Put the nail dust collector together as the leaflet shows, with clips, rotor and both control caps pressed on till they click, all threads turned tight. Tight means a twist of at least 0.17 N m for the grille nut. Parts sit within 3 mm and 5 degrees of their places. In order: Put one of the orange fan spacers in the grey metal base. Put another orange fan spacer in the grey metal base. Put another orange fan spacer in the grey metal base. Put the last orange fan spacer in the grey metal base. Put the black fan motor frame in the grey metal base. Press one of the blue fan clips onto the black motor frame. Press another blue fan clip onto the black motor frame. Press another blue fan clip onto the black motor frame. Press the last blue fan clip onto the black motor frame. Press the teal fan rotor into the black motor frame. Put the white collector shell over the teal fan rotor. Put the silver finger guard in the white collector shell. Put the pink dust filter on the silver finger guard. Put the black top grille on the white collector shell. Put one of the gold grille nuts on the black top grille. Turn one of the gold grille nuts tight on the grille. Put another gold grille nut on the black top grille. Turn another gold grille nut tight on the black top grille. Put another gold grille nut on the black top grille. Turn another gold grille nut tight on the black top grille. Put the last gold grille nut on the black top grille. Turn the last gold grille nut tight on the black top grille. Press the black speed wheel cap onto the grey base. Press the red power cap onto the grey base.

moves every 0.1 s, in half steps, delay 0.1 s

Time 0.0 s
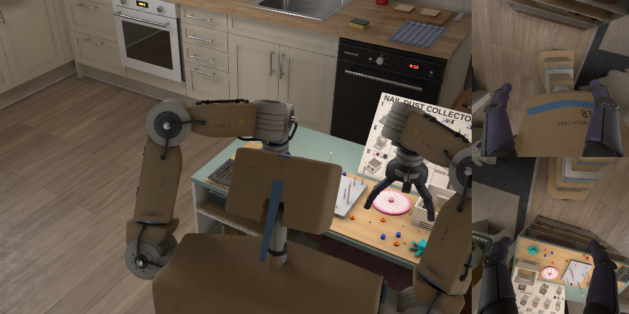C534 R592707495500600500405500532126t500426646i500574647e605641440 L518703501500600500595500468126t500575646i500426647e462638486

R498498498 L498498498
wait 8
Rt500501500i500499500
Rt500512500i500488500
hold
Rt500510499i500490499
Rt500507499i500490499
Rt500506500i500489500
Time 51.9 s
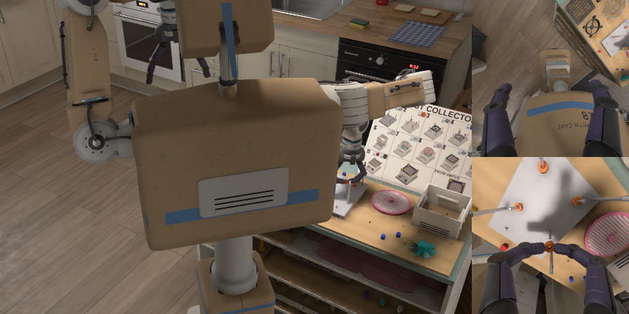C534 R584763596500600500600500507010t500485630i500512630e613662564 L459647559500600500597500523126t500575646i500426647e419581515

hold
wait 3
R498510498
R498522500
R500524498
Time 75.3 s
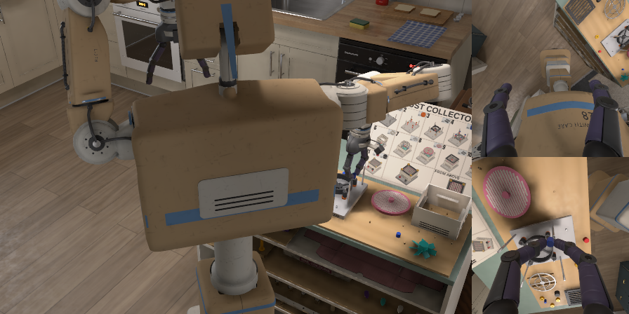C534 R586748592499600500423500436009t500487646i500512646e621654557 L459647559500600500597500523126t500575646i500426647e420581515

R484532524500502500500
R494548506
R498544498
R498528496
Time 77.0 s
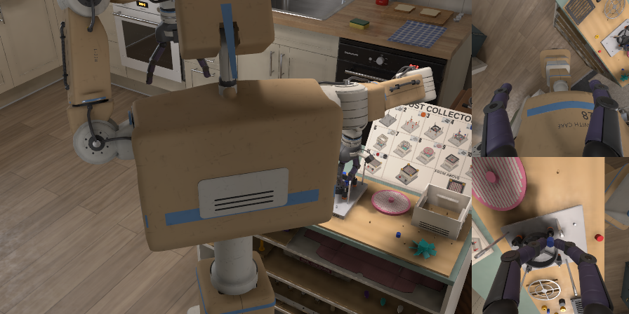C534 R583762597500600500422500437009t500487646i500512646e613660565 L459647559500600500597500523126t500575646i500426647e420581515

R498514496
R498508496
R498502498
R498498498
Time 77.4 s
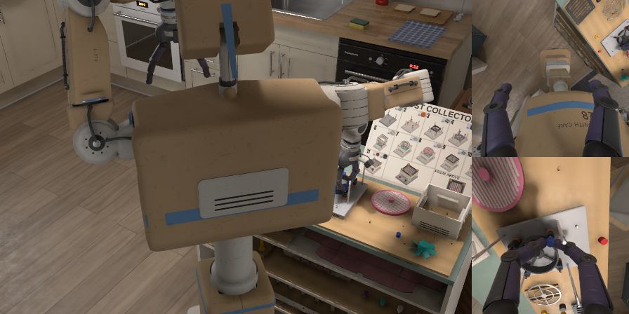C534 R583765597500600500422500437009t500487646i500512646e612662566 L459647559500600500597500523126t500575646i500426647e420581515

hold
hold
Rt500512495i500484494
Rt500520489i500472485
R498502498t500525485i500465478
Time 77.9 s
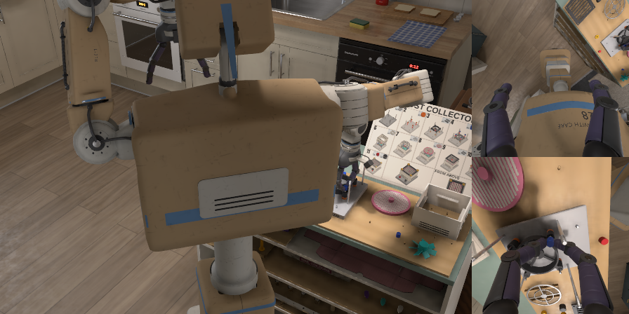C534 R583766597500600500422500437008t500487646i500512646e612662566 L459647559500600500597500523126t500575646i500426647e420581515

R498508498i500465478
R498510498t500523487i500464478
R498510496
R498510496
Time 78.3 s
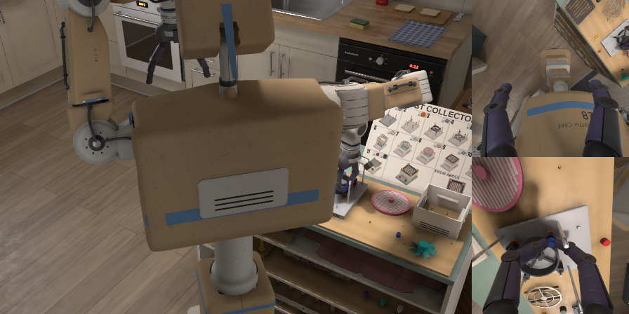C534 R583768597500600500422500437006t500490644i500512646e611663566 L459647559500600500597500523126t500575646i500426647e420581515

R498512496
hold
hold
R498502498
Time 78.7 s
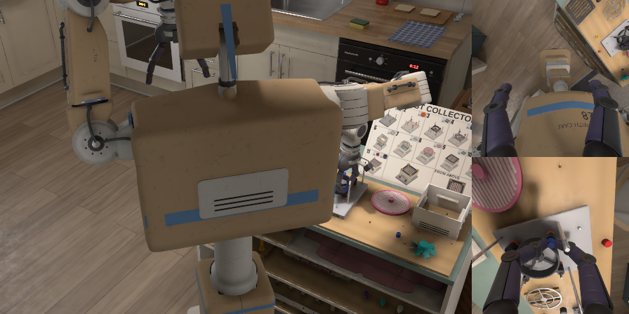C534 R583768597500600500422500437005t500490644i500512646e611664566 L458647559500600500597500523126t500575646i500426647e420581515

R498496496
R498492496
R498488498
hold
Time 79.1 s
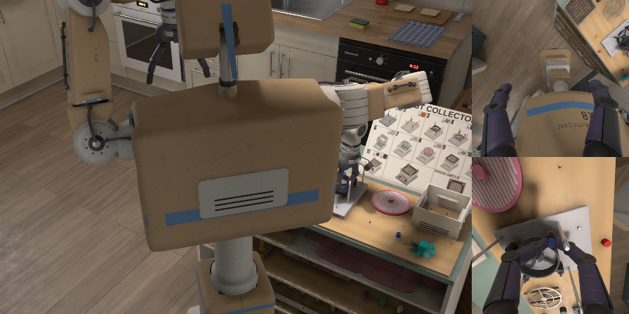C534 R583768597500600500422499437006t500489644i500512646e611664566 L459647559500600500597500523126t500575646i500426647e420581515

hold
Rt500518491i500472484
Rt500506497i500490496
Rt500499500i500501500
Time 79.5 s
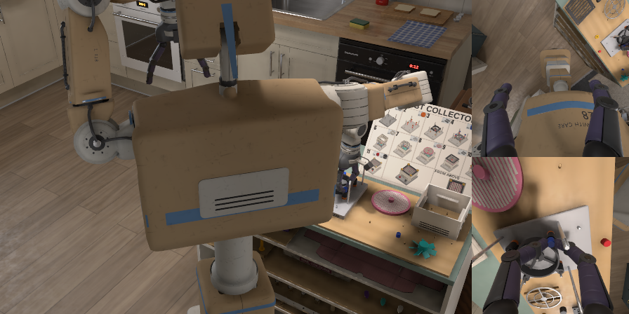C534 R583768597500600500422499437006t500489644i500512646e612663566 L459647559500600500597500523126t500575646i500426647e420581515

Rt500497500i500503500
Rt500496500i500505500
Rt500493500i500507500
hold
